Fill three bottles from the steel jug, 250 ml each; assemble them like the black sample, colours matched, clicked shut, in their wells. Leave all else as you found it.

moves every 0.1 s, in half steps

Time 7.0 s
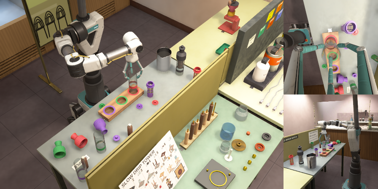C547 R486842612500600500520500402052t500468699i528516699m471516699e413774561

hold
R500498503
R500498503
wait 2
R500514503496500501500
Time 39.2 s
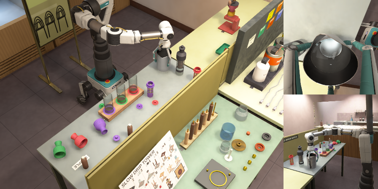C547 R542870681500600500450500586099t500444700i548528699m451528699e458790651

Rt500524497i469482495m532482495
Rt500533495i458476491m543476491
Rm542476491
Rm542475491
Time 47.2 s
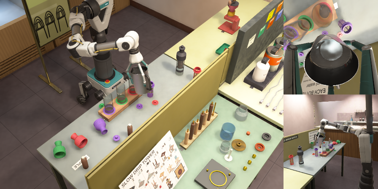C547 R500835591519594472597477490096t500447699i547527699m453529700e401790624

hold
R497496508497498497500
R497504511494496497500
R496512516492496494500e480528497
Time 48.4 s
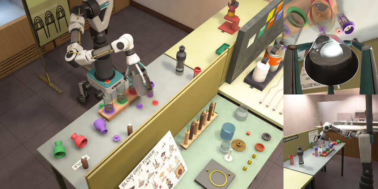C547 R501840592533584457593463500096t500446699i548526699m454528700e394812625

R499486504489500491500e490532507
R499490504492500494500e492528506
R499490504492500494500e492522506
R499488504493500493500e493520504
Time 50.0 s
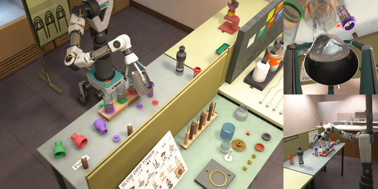C547 R502839591540575448589455504096t500446699i548526699m454528700e391821627

hold
R497490506497500497500
R499488504496500499500
R499488504494500497500e497512503
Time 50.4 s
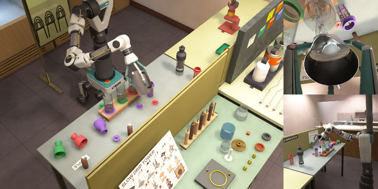C547 R502839590542574447589454505096t500446699i548526699m454528700e391822628

hold
R497492506497500497500
R497490506497500497500
R499490507497500497500
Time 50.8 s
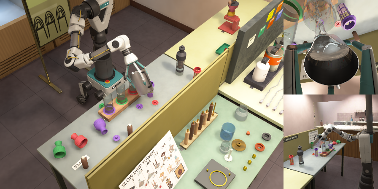C547 R502838590543572445588453506096t500446699i548526699m454528700e390824628

R499490507497500497500e496512504
R499490504496500499500
R499490504494500497500
hold
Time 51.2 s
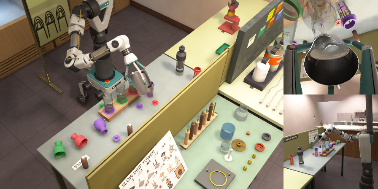C547 R502838590544570444587452507096t500446699i548526699m454528700e390826629

R499492507497500497500
R500490506497500497500
R499490504497500497500e496512504
R499490504497500497500
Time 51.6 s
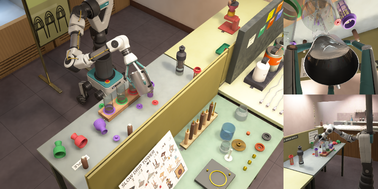C547 R502838590545569443587451508096t500446699i548526699m454528700e389826629

R499492504497500497500
R499492504496500499500
R499490504494500497500
hold
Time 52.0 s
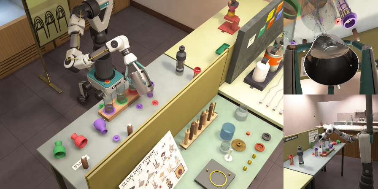C547 R502838590545567442586450509096t500446699i548526699m454528700e389828629

R499490507497500497500e496512504
R499490504497500497500
R500492506497500497500
hold
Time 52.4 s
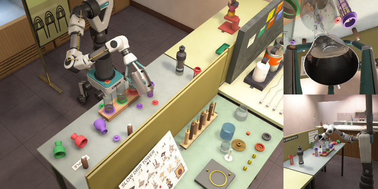C547 R502837590546566441585449509096t500446699i548526699m454528700e389829630

R500492506497500497500
hold
R497490506496500499500
R497490506496500499500e496512504
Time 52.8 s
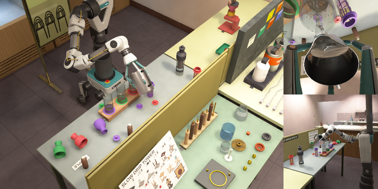C547 R502837590547565440585448510096t500446699i548526699m454528700e388829630

Re497512506
R500492506497500497500
R500490506497500497500
R499492504497500497500
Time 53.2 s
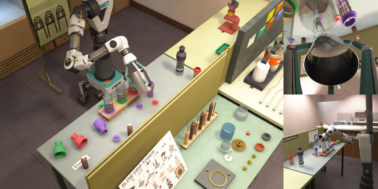C547 R502837590548563439584447511096t500446699i548526699m454528700e388831631

hold
R499496504510500507500
R497498506520500517500
R500498506527500521500
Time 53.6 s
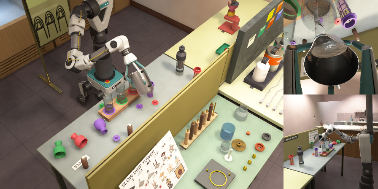C547 R502838590544570444587451507096t500446699i548526699m454528700e390830631

R499498507525500520500
R499496507517500514500
hold
hold
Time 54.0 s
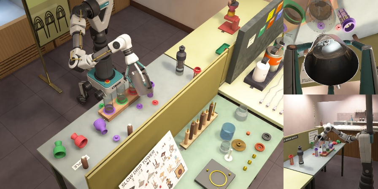C547 R501839591538578451591458503096t500446699i548526699m454528700e396827630

hold
hold
hold
hold
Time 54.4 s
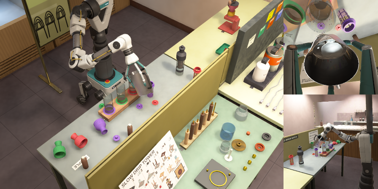C547 R501839591538578451591458503096t500446699i548526699m454528700e397827630

hold
hold
hold
hold
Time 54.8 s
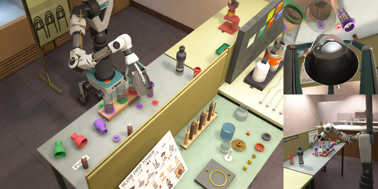C547 R501839591538578451591458503096t500446699i548526699m454528700e396827630

hold
hold
hold
hold
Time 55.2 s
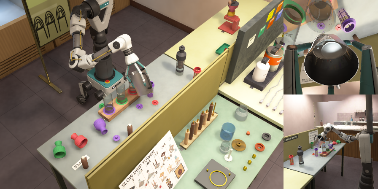C547 R501839591538578451591458503096t500446699i548526699m454528700e396827630

hold
hold
hold
hold
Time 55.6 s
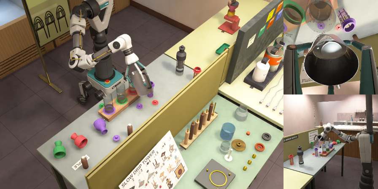C547 R501839591538578451591458503096t500446699i548526699m454528700e396827630

hold
R496486490499500499500
R492480472
R480476449497500497500
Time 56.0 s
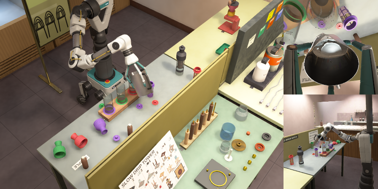C547 R501838588538578451590458503096t500446699i548526699m454528700e396827629

R469476438497500497500
R452480429496500496500
R438484429
R432494440494500497500
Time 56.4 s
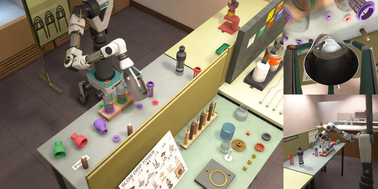C547 R493837575540577450590456504096t500446699i548526699m454528700e389825629

R434500456
R443506474496502499500
R455504489496502496500
R472498497489500491500
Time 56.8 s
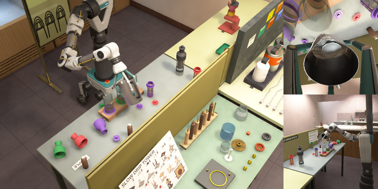C547 R484839570540575448589455504096t500446699i548526699m454528700e379825629

R487490501482500487500
R496486504482500487500
R500488506484500487500
R500488506489500491500
